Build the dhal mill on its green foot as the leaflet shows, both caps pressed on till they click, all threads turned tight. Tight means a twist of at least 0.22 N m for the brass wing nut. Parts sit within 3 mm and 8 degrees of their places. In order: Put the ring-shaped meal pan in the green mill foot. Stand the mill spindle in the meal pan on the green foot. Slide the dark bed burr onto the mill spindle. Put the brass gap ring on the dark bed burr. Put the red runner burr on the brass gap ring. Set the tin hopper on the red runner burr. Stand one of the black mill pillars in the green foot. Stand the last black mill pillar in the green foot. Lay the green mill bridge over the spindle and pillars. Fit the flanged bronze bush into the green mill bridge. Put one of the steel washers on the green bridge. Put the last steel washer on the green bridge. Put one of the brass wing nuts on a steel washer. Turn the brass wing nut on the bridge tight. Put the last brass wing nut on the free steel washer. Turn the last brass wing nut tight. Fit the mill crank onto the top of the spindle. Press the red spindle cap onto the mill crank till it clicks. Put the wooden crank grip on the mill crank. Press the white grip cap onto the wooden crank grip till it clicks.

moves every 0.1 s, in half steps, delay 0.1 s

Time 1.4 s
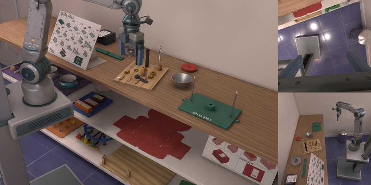C533 R497643539500600500565500424110e411576550

hold
B501500498
B503500493
B507500484
B511500475
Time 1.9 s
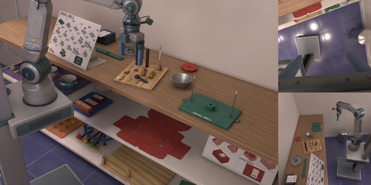C533 R498643538500600500564500423110e411576550

B514500468
R501500498 B517499462
B520499455
B523499448
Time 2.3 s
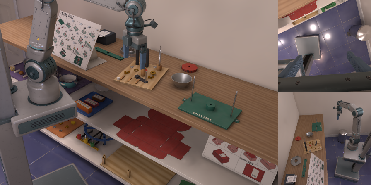C533 R501643529500600500556500417110e416576551

B526499443
B529498437
B531498432
B532498428
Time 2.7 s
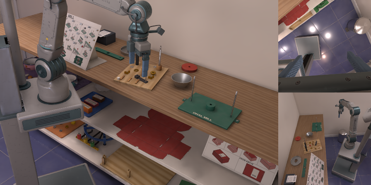C533 R506643514500600500541500409110e425576550

B534498425
R498500498 B536497421
B537497418
B538497417
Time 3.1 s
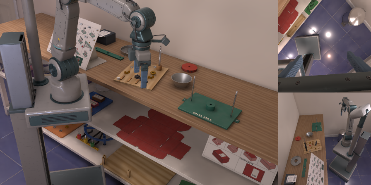C533 R508643494500600500519500402110e437576547

B538497416
B538497415
B538496415
B538496417
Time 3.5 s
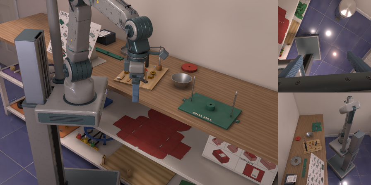C533 R504643471500600500494500400110e449576541

B537497420
B536497424
B535497426
R500500500 B533497428
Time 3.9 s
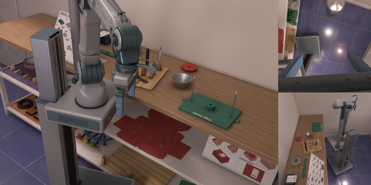C533 R495643451500600500470500405110e459576532

B531497433
B529498438
B526498444
B523498450
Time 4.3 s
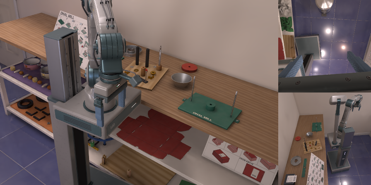C533 R485643437500600500451500413110e466576523

B520498455
R500500500 B518498462
B515499469
B511499476
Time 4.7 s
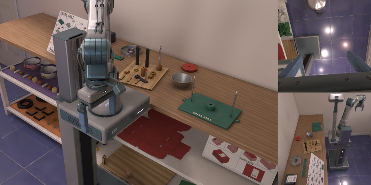C533 R477644428500600500440500420110e469576516

B507499483
R500498503 B504499489
hold
hold
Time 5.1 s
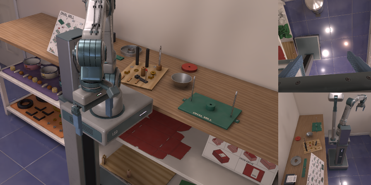C533 R475643426500600500437500422110e470576513

hold
R500500500
hold
hold
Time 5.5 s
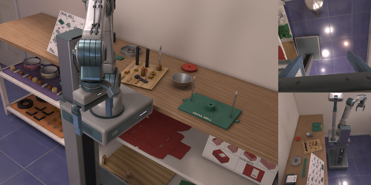C533 R475643426500600500437500422110e470576513

B497500501
B487500502
B473500503
B459500500
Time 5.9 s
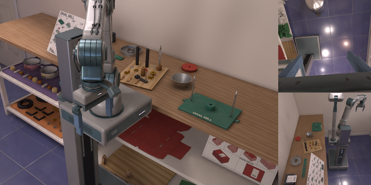C533 R474644428500600500438500421110e469576515

B448501498
B442501500
B440501502
B443501504
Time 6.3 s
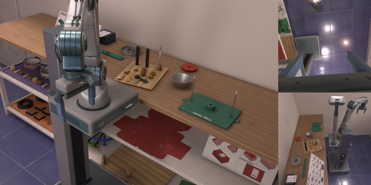C533 R457643442500600500439500421110e453576527

B449501504
B460501504
B473501503
B488501502
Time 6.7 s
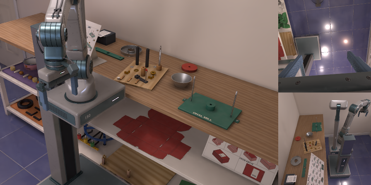C533 R442643455501600500440500420110e436576541

hold
hold
hold
hold
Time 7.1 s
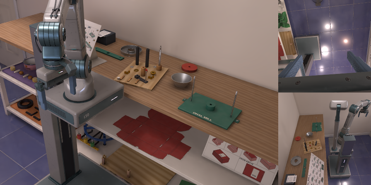C533 R441644456500600500440500420110e434576543

hold
hold
B500500500 E505500
E521500
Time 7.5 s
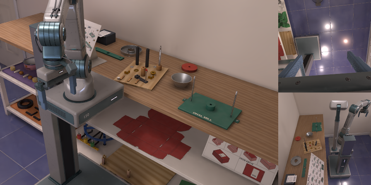C533 R442643456500600500440500420110e434576543

E548499
E579498
E609498
E634497
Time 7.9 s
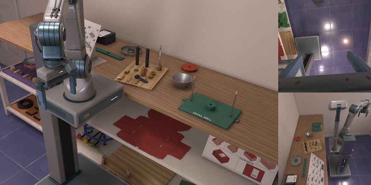C533 R441643456500600500440500420110e434576543

E652497
E662497
E665497
E658497
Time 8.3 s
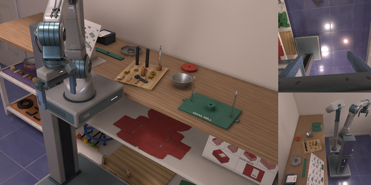C533 R441643456500600500440500420110e434576543

E644497
E622497
E594498
E560499
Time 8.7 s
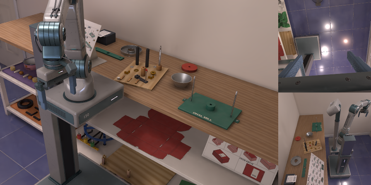C533 R441643456500600500440500420110e434576543

hold
hold
hold
hold
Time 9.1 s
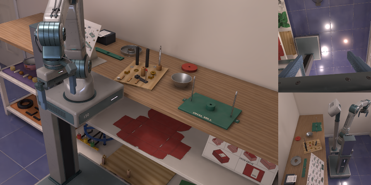C533 R441643456500600500440500420110e434576543

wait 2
R503500503
R518504514
R535508528501502501500
R558512545503504503500
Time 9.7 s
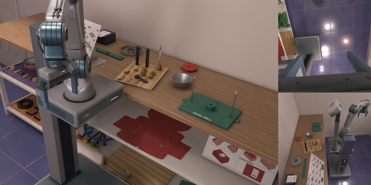C533 R444644458500600500440500420110e434576544

R575514557503504503500
R585516566503504503500
R588516569504506504500
R588518569504506504500
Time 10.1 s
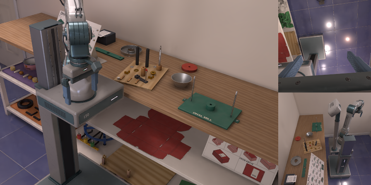C533 R460647470498600502437500422110e437574551

R588518566504504504500
R588518566504504502500
R590518568504504502500
R588518569503506503500
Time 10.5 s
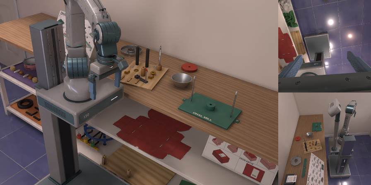C533 R479651485495600505434500425110e439574556

R588518569504506504500
R585518572505504503500
R582518574504504502500
R577518581504504502500
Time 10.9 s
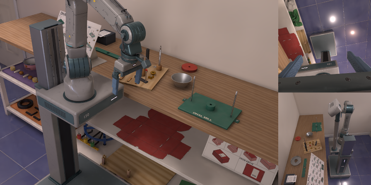C533 R497655500492599508432500427110e442574556

R571518586504506502500
R566518589504506504500
R560518591504504504500
R554518597504504502500
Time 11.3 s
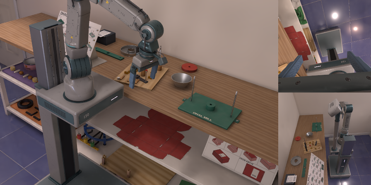C533 R512659519489599510429499430110e446574555

R548518602504506502500
R541516606505506503500
R535518605505504503500
R528518606504504502500
